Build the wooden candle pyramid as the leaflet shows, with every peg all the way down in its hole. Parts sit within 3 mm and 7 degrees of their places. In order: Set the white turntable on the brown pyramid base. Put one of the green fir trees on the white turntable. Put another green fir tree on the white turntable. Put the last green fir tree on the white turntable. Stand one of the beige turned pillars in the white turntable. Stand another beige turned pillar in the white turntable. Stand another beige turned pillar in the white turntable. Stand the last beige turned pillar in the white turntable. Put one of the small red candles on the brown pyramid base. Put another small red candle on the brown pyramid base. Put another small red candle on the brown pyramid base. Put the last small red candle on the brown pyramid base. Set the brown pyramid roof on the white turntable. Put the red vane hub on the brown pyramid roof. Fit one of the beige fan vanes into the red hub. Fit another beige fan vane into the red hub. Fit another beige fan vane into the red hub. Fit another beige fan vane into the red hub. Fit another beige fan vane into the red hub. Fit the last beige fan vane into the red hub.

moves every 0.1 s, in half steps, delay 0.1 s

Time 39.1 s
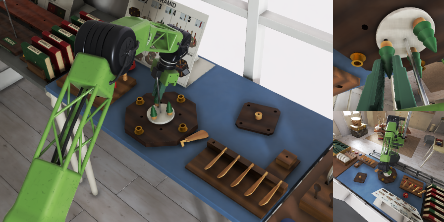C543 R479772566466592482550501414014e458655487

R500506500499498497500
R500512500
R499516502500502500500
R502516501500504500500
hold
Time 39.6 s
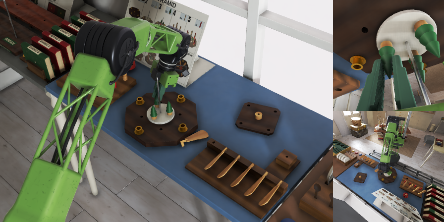C543 R479775566467592481550500413014e458656488

R500504500
hold
hold
R500502500500500500511
hold
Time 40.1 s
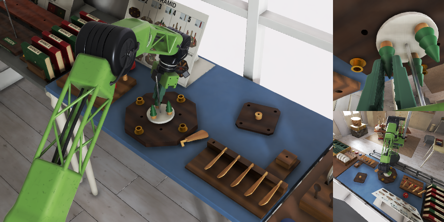C543 R479775566467593481549500413014e458657488

hold
hold
hold
hold
R507476504
R515452510
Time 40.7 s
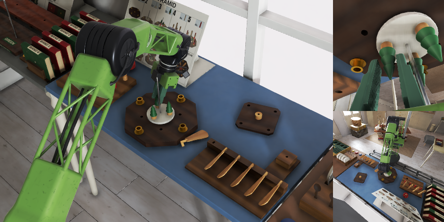C543 R479775566467593481549500413025e458657488

R515428519501500498500
R506418528502500496509
R483406541505500494500
R463404551507500490500
R447412563507498486500
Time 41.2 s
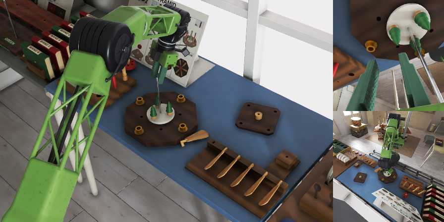C543 R479754574470594484550501413034e456652486

R443424572508498484500
R434450581509498482500
R427476589512498481500
R423504593512500481500
R427522590512500481500
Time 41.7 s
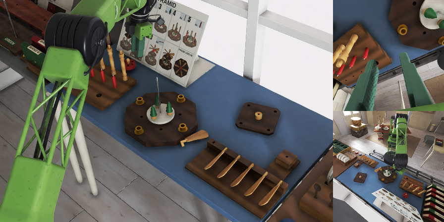C543 R462740595486599492551500414034e440651491

R435534583511498483500
R444534570510498485500
R459528549507500490500
R475520532504500493500
R489512517
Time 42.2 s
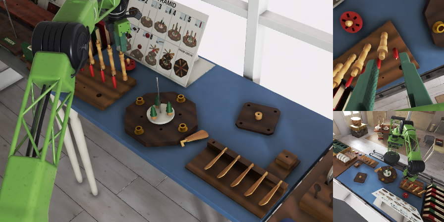C543 R447747613499600499551500414034e426662502

hold
hold
hold
R502522501502500501500
R502540501
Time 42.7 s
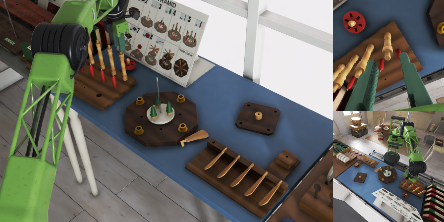C543 R446748614500600500552500414034e425664503

R502548501
R499542502
R500530500
R500520500
hold
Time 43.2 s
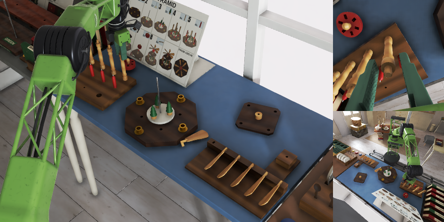C543 R447759615500600500552500414034e425667505

R500502500
R500500500501500498466
hold
hold
hold
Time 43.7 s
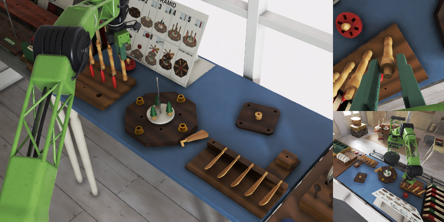C543 R446759615500600501552500414020e425666504

hold
hold
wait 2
R500478500
R504458497
R524454474
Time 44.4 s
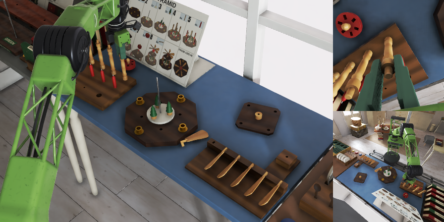C543 R447758615500600500552500414018e425666504

R548468450
R569478432
R576490422
R581498416
R581498416
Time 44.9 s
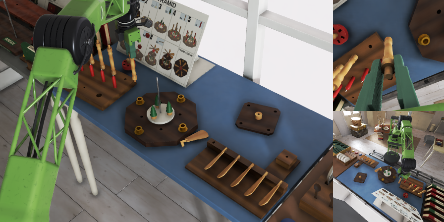C543 R460750601500600501552501414018e432652494

R581498416
R581500416497502501500
R581498418
R582498419498500499500
R580498419
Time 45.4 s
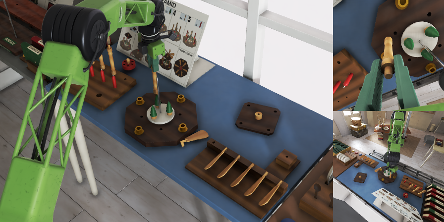C543 R482750578500600500551500414018e444638480

R575500424
R562508437
R547516452
R525522473
R510526489
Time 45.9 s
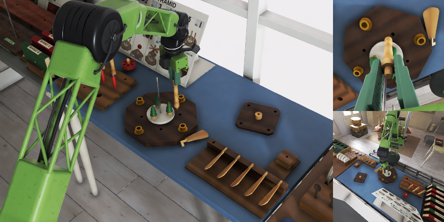C543 R500751560500600500551500414018e454632470

R503518499
hold
hold
hold
R501506498
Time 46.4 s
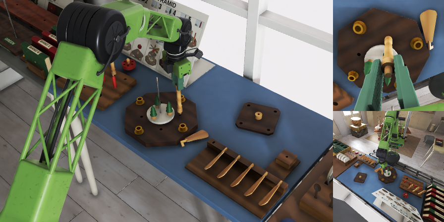C543 R501755559501600500551500414018e455633470

R499510497
R498514499
R500516500
R500518500
R500516500
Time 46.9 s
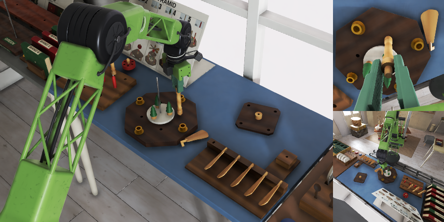C543 R501758558501600500551500414018e455634471

R500508500
hold
hold
R500506500500500500512
hold
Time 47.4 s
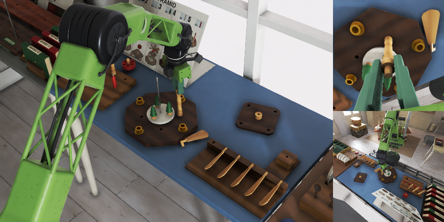C543 R501759558501600500551500414018e456635471

hold
hold
R500498500
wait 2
R500478500
R499454502
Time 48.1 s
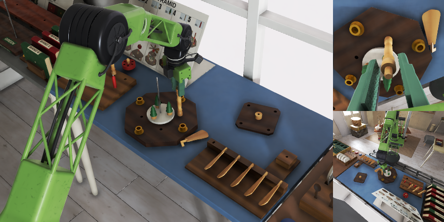C543 R501760558501600500551500414030e456635472

R493434505499504502500
R482434518498506504504
R455456544497514505500
R429486569495524509500
R417506583494528512500
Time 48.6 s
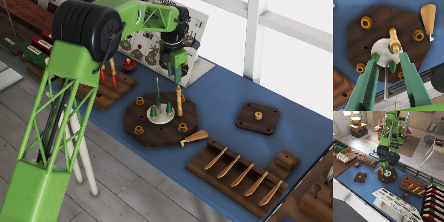C543 R496745563498600499546500411034e452631470

R415504582495530513500
R414504584495530513500
R413504586497528514500
R413504586498528513500
R414502584500530513500
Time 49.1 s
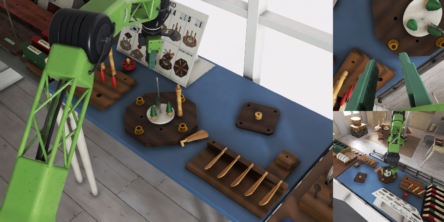C543 R474746586486599496521499402034e445645485

R415504587500530513500
R415504587500528513500
R413504586502528514500
R419504584502528514500
R428502575503526513500
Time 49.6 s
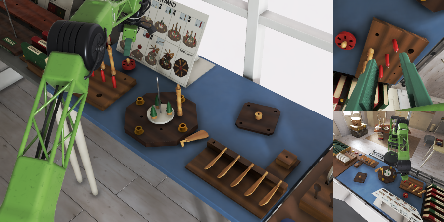C543 R451747609474597501494499400034e436662499

R438502565503522511500
R456500547503516508500
R472502533502510505500
R487502516
R495498504
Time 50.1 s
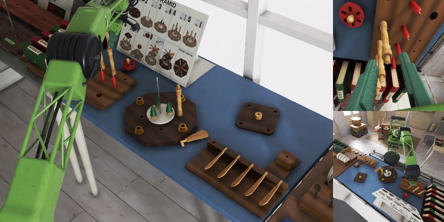C543 R436747624467594507477499403034e431675507

hold
hold
R495520502
R489540503
R484548505
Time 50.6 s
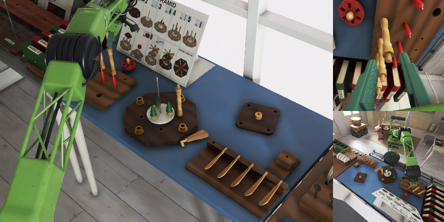C543 R435750625467594508476500403034e431675508

R487538504502502501500
R490526502
R495516502
hold
hold
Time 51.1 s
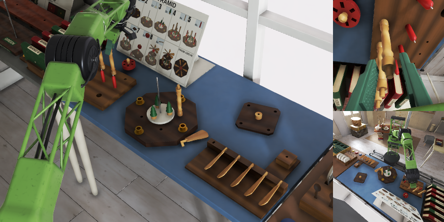C543 R432758626466594509475500403034e429677509

R501500498500500500466
hold
R500500500
hold
hold
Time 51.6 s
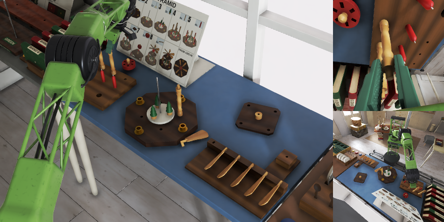C543 R432758626466594509475500403019e429677509

hold
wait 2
R500478500
R502452496
R513432475
R528430449
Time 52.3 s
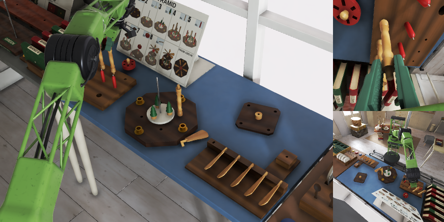C543 R432753625467594509475500403019e429676508

R542440423
R548458406
R549474395
R548482390
R548490390
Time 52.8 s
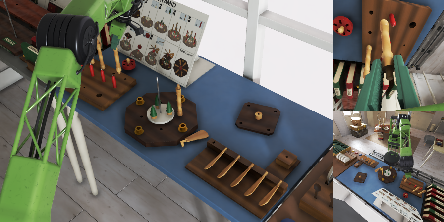C543 R443740605466594509475501403019e434649492

R547496391
R546498389
R546500389
R548500390
R552504394
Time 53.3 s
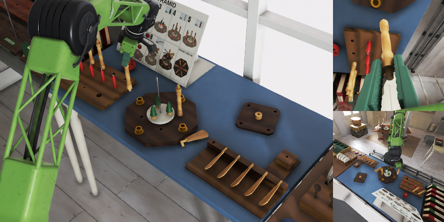C543 R455739575466594509475501403019e440628472

R556508396
R562516401
R570526417
R575538433
R565546457499500502500
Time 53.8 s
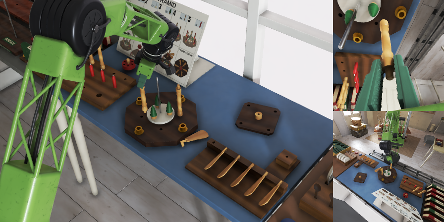C543 R470742548466594509475501403019e448618457

R549544474
R527542487
R510534494
R503518499
R502506501
